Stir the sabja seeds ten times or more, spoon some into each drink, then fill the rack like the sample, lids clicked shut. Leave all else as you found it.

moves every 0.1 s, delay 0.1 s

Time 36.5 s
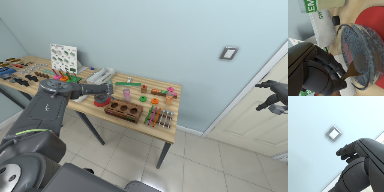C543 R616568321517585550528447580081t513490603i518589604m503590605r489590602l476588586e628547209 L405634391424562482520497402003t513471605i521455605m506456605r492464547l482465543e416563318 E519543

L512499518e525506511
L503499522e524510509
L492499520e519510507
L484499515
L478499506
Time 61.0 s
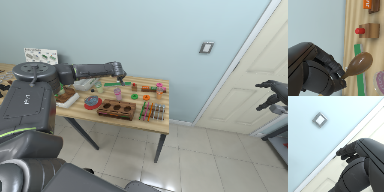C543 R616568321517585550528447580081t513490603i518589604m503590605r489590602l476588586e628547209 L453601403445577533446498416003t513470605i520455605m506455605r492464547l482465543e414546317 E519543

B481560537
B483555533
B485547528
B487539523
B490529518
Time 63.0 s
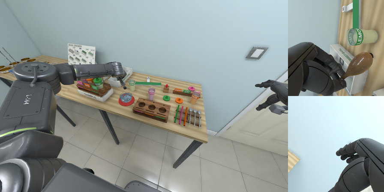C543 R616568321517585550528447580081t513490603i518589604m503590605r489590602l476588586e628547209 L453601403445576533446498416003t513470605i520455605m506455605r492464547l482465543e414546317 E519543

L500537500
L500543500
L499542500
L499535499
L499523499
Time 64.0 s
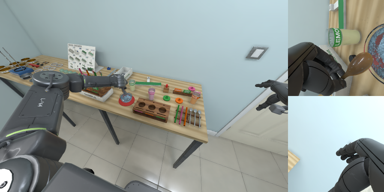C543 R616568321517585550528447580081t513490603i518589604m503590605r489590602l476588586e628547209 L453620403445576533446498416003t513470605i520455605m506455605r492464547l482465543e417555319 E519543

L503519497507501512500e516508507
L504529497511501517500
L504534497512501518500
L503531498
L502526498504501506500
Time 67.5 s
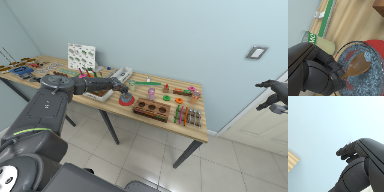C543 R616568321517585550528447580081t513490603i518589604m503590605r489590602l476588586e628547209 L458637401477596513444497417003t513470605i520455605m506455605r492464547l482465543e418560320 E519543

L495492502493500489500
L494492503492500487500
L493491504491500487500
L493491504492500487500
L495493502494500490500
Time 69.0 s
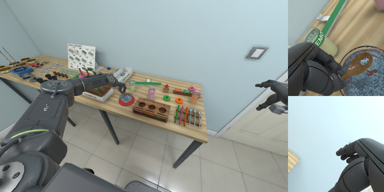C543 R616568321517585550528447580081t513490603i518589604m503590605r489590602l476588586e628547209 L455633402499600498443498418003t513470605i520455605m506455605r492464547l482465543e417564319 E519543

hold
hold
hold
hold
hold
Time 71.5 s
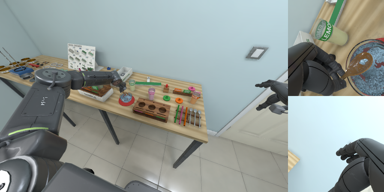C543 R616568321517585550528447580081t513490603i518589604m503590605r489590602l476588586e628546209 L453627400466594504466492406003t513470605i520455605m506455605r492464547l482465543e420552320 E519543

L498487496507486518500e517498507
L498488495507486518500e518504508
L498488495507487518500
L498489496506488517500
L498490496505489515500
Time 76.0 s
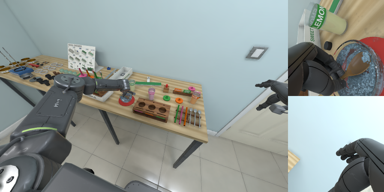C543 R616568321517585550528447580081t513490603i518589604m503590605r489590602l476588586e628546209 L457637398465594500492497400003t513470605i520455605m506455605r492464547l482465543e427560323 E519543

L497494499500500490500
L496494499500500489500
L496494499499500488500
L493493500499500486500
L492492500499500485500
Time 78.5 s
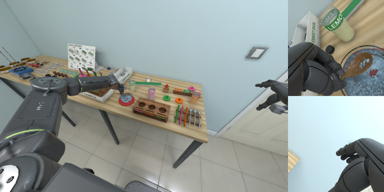C543 R616568321517585550528447580081t513490603i518589604m503590605r489590602l476588586e628546209 L454632399493600500487499401003t513470605i520455605m506455605r492464547l482465543e414560317 E519543

L501492502507511520500
L501492502507511520500
L501492502507511520500
L501492502507511520500
L501492502508511519500
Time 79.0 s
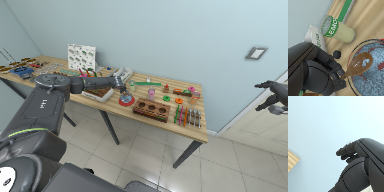C543 R616569321517585550528447580081t513490603i518589604m503590605r489590602l476588586e628547209 L454630400468594512472503404003t513470605i520455605m506455605r492464547l482465543e416558319 E519543

L501492501507511519500
L501493501507511519500
L501493501507512520500
L500493502507511520500
L500494502507511520500
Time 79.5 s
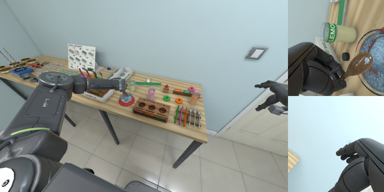C543 R616569321517585550528447580081t513490603i518589604m503590605r489590602l476588586e628547209 L453626402447580528456502410003t513470605i520455605m506455605r492464547l482465543e419557320 E519543

L500497501508510519500
L499503500509509520500
L498512499510506520500
L498520498511503519500
L499523498509501514500
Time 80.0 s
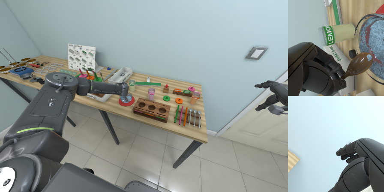C543 R616569321517585550528447580081t513490603i518589604m503590605r489590602l476588586e628547209 L453627403432559543446498416003t513470605i520455605m506455605r492464547l482465543e422558321 E519543

L499521498506500509500
L500517498
L501513497
L502509496500500499500
L502505496498500497500
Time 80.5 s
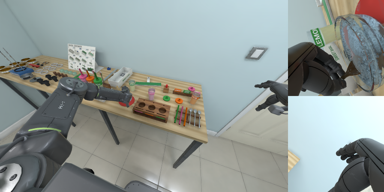C543 R616569321517585550528447580081t513490603i518589604m503590605r489590602l476588586e628547209 L453634402426549547446498416003t513470605i520455605m506455605r492464547l482465543e427565323 E519543

L501503497496500494500
L500503497495500492500
L500503497494500491500
L501503497494500491500
L502502497494500491500
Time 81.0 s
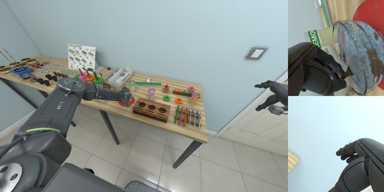C543 R616569321517585550528447580081t513490603i518589604m503590605r489590602l476588586e628547209 L453636401431557544446498416003t513470605i520455605m506455605r492464547l482465543e425565322 E519543

L502502497495500491500
L502502497495500492500
L502502497495500493500
L503502497495501493500
L502502497496500493500
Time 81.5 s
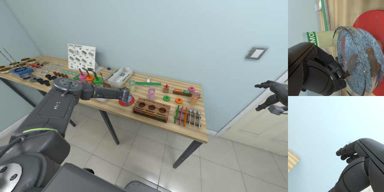C543 R616569321517585550528447580081t513490603i518589604m503590605r489590602l476588586e628547209 L455638400438569539445498416003t513470605i520455605m506455605r492464547l482465543e423564321 E519543

L502502497496500494500
L502502497496500494500
L502502498496500495500
L503501498497500495500
L503501498497500495500
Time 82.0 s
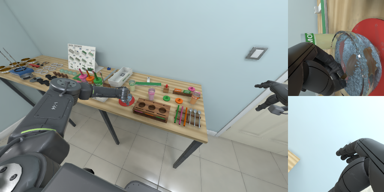C543 R616569321517585550528447580081t513490603i518589604m503590605r489590602l476588586e628547209 L456639400444575535445498417003t513470605i520455605m506455605r492464547l482465543e422564321 E519543

L502501498497500495500
L501500498497500495500
L501500499497500495500
L501499499497500495500
L501499499497500496500
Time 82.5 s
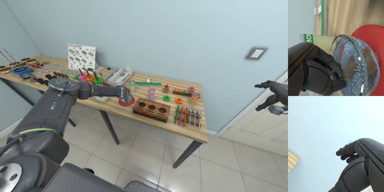C543 R616569321517585550528447580081t513490603i518589604m503590605r489590602l476588586e628547209 L457640399449580532445498417003t513470605i520455605m506455605r492464547l482465543e421563321 E519543

L501499499497500496500
L500499499498500496500
L500498499497500495500
L500498499497500495500
L499498499497500495500
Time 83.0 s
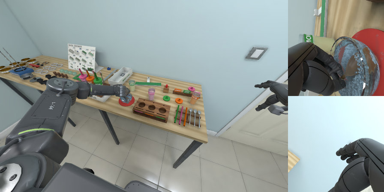C543 R616569321517585550528447580081t513490603i518589604m503590605r489590602l476588586e628547209 L458640399454584528445498417003t513470605i520455605m506455605r492464547l482465543e420563320 E519543

L499498500497500495500
L499498500497500495500
L500498500497500495500
L500498499497500495500
L500498499497500495500
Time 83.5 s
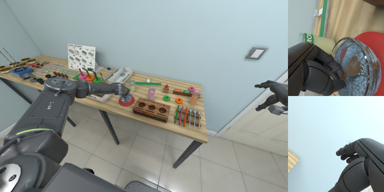C543 R616569321517585550528447580081t513490603i518589604m503590605r489590602l476588586e628547209 L458639399460588525445498417003t513470605i520455605m506455605r492464547l482465543e419562320 E519543

L499497499497500495500
L499497500496500495500
L498497500496500495500
L499498500496500495500
L498498499497500495500
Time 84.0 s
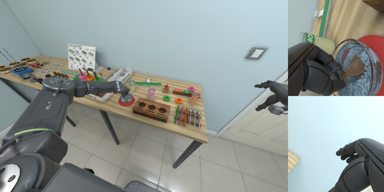C543 R616569321517585550528447580081t513490603i518589604m503590605r489590602l476588586e628547209 L458639399466592520444498417003t513470605i520455605m506455605r492464547l482465543e418562320 E519543

L498498499497500494500
L498497499497500494500
L498497500496500494500
L499497500496500495500
L499497500496500495500e502496501
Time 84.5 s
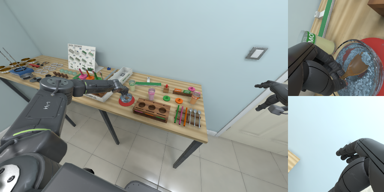C543 R616569321517585550528447580081t513490603i518589604m503590605r489590602l476588586e628547209 L458638399474595515444498417003t513470605i520455605m506455605r492464547l482465543e417561319 E519543

L499497500496500495500
L498496500496500494500
L497496500496500493500
L496495501495500492500
L495495501494500490500
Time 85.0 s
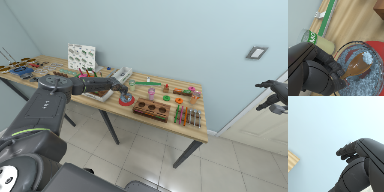C543 R616568321517585550528447580081t513490603i518589604m503590605r489590602l476588586e628547209 L457636400481598510444498417003t513470605i520455605m506455605r492464547l482465543e417559319 E519543

L494493502493500489500
L492491503492500488500
L492489504492500488500
L494492502494500491500
hold
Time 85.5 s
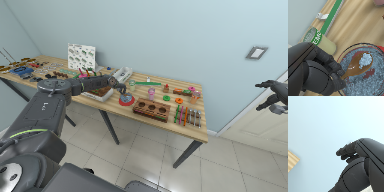C543 R616568321517585550528447580081t513490603i518589604m503590605r489590602l476588586e628547209 L455633401497600499444498417003t513470605i520455605m506455605r492464547l482465543e416563318 E519543

hold
L499498499500500499500
hold
hold
hold
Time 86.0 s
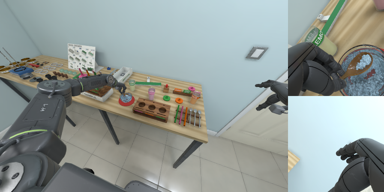C543 R616568321517585550528447580081t513490603i518589604m503590605r489590602l476588586e628547209 L455633401499600498444498417003t513470605i520455605m506455605r492464547l482465543e415563318 E519543

hold
hold
L514492500500495500500
L529485501500490500500
L543477502500485500500e523477514
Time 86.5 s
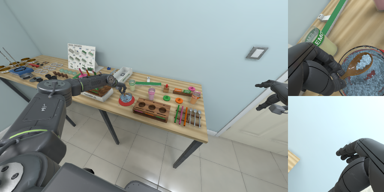C543 R616568321517585550528447580081t513490603i518589604m503590605r489590602l476588586e628547209 L457632401499600498446498416003t513470605i520455605m506455605r492464547l482465543e416563318 E519543

L549473503500483500500e528474514
L552471503500482500500e534473514
L553471503500481500500e539475514
L553471503500481500500
L553471504501480500500
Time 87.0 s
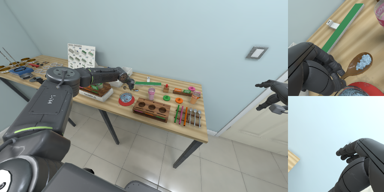C543 R616568321517585550528447580081t513490603i518589604m503590605r489590602l476588586e628546209 L476622403499600497467497406003t513470605i520455605m506455605r492464547l482465543e426553323 E519543

L554476504501480499500
L554483503501480499500
L551494502500482499500
L544503502500485500500
L529506501500490500500
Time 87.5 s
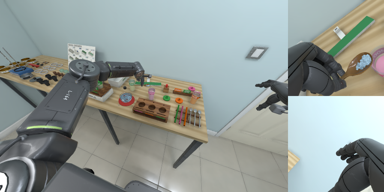C543 R616568321517585550528447580081t513490603i518589604m503590605r489590602l476588586e628546209 L497615405501600498493498400003t513470605i520455605m506455605r492464547l482465543e445549327 E519543

L515504500
hold
hold
hold
hold
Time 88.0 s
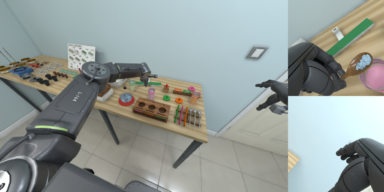C543 R616568321517585550528447580081t513490603i518589604m503590605r489590602l476588586e628547209 L503616405501600498499498400003t513470605i520455605m506455605r492464547l482465543e454551328 E519543

L500499497504500504500
L501499495508500508500
L502499494512500512500
L502498494514501514500e507498499
L503499495515502515500e509504500
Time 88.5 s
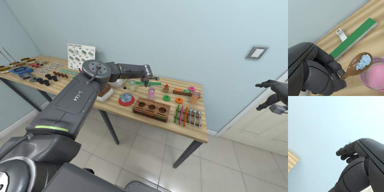C543 R616568321517585550528447580081t513490603i518589604m503590605r489590602l476588586e628547209 L504616404490599508499508400003t513470605i520455605m506455605r492464547l482465543e455549327 E519543

L503499496516503516500e510506500
L503499496516504517500e510509500
L503499496516505517500e510509500
L503499496516505517500
L504498496516506517500
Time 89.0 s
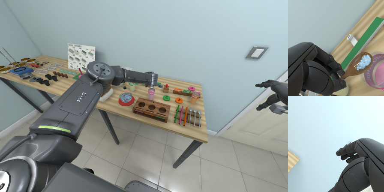C543 R616568321517585550528447580081t513490603i518589604m503590605r489590602l476588586e627547209 L504616404471592528490526404003t513470605i520455605m506455605r492464547l482465543e457551327 E519543

L504499496516507517500
L504498496515508517500
L504499496515509517500e507510499
L504498497514509517500e506511499
L504499497514510517500
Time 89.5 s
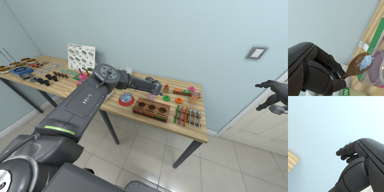C543 R616568321517585550528447580081t513490603i518589604m503590605r489590602l476588586e627547209 L506615403455574550473541413003t513470605i520455605m506455605r492464547l482465543e462553327 E519543

L503498497513510516500
L503499497512509515500e502512499
L502499497510507513500e499516500
L501499498507505509500
hold
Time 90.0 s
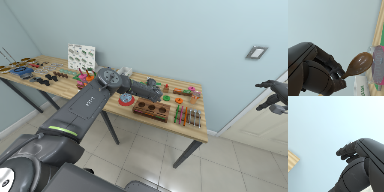C543 R616568321517585550528447580081t513490603i518589604m503590605r489590602l476588586e627546209 L507614403448554566453547425003t513470605i520455605m506455605r492464547l482465543e463557327 E519543

hold
hold
hold
hold
hold
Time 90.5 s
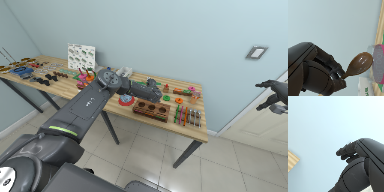C543 R616568321517585550528447580081t513490603i518589604m503590605r489590602l476588586e627547209 L508613403448552568451547427003t513470605i520455605m506455605r492464547l482465543e462558327 E519543

L498499499
hold
L498499499
hold
L498499500
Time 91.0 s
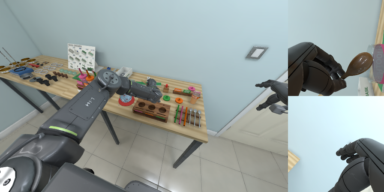C543 R616568321517585550528447580081t513490603i518589604m503590605r489590602l476588586e627547209 L507613403448552568451547427003t513470605i520455605m506455605r492464547l482465543e462558327 E519543

hold
hold
hold
hold
hold
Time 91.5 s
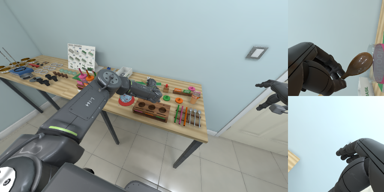C543 R616568321517585550528447580081t513490603i518589604m503590605r489590602l476588586e627547209 L507613403448552568451547427003t513470605i520455605m506455605r492464547l482465543e462558327 E519543

hold
hold
hold
L498495499497498496500
L496491500494495491500
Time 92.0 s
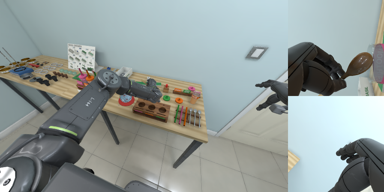C543 R616568321517585550528447580081t513490603i518589604m503590605r489590602l476588586e627547209 L507613403448552568451547427003t513470605i520455605m506455605r492464547l482465543e462558327 E519543

L495487501491492487500
L492485501488490485500
L484486501486489486500
L473488500485489488500
L458493498484489494500e472486501
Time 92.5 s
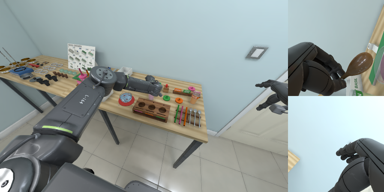C543 R616568321517585550528447580081t513490603i518589604m503590605r489590602l476588586e627547209 L504609403451569554468543416003t513470605i520455605m506455605r492464547l482465543e458555327 E519543

L444499496484490499500e465487500
L435503495484490503500e462488498
L432508494484491505500e462493497
L431511495484491506500e464498496
L432516495484491506500e468500495
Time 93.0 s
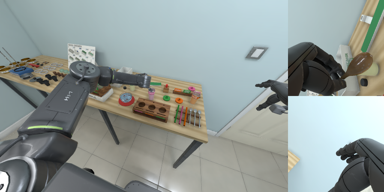C543 R616568321517585550528447580081t513490603i518589604m503590605r489590602l476588586e628547209 L482610401446578530480523405003t513470605i520455605m506455605r492464547l482465543e444550327 E519543

L433519495484491506500
L435521495485492505500
L443519495487493504500
L453516495489494504500
L469510497
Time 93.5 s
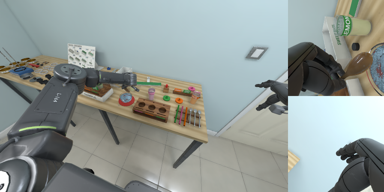C543 R616568321517585550528447580081t513490603i518589604m503590605r489590602l476588586e628547209 L455619399438578506491501400003t513470605i520455605m506455605r492464547l482465543e430552324 E519543

L484505498496498502500
hold
hold
hold
hold
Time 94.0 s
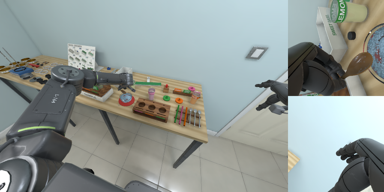C543 R616568321517585550528447580081t513490603i518589604m503590605r489590602l476588586e628547209 L451620398436577502493497400003t513470605i520455605m506455605r492464547l482465543e429553324 E519543

hold
hold
L500499499
hold
hold
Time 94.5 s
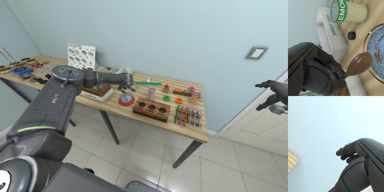C543 R616568321517585550528447580081t513490603i518589604m503590605r489590602l476588586e628547209 L451620398436577502493497400003t513470605i520455605m506455605r492464547l482465543e429553324 E519543

L501503499501500506500
L501508499501500512500
L501515499502500518500e530511508
L501519500502500520500
L501522502502500521500
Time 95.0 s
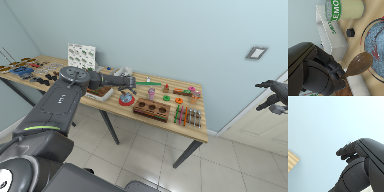C543 R616568321517585550528447580081t513490603i518589604m503590605r489590602l476588586e628547209 L451623398427568503493497400003t513470605i520455605m506455605r492464547l482465543e433554325 E519543

L500524502502500520500
L500522501501500515500
L500520500501500510500
L500516499
L501512499
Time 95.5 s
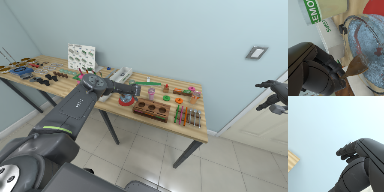C543 R616568321517585550528447580081t513490603i518589604m503590605r489590602l476588586e628547209 L451631399414550504494497400003t513470605i520455605m506455605r492464547l482465543e446563327 E519543

L502509500500500499500
L503505500500500496500
L503504501500500493500
L502503501499500491500
L501502501499500489500
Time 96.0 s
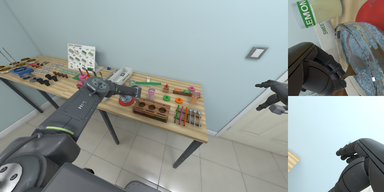C543 R616568321517585550528447580081t513490603i518589604m503590605r489590602l476588586e628547209 L452635400416554504494497400003t513470605i520455605m506455605r492464547l482465543e447566327 E519543

L501502500499501489500
L501502500500500489500
L502503499500500490500
L502503499500500490500
L503503499499500491500
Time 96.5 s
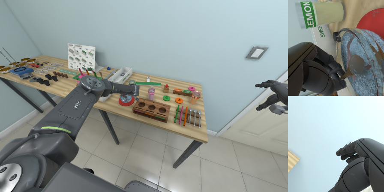C543 R616568321517585550528447580081t513490603i518589604m503590605r489590602l476588586e628547209 L453636400424565503494497400003t513470605i520455605m506455605r492464547l482465543e444565327 E519543

L503502499499500491500
L503502499499500492500e498496500
L503502498500500493500
L503501498500500493500
L502501498500500493500
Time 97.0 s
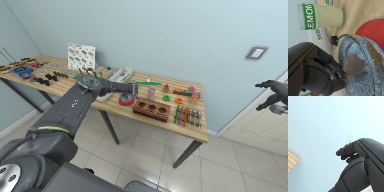C543 R616568321517585550528447580081t513490603i518589604m503590605r489590602l476588586e628547209 L455638400432573503493497400003t513470605i520455605m506455605r492464547l482465543e441563326 E519543

L502501498500500493500
L501501498499500494500
L501501497499500495500
L501501498499500495500
L501500498500500495500
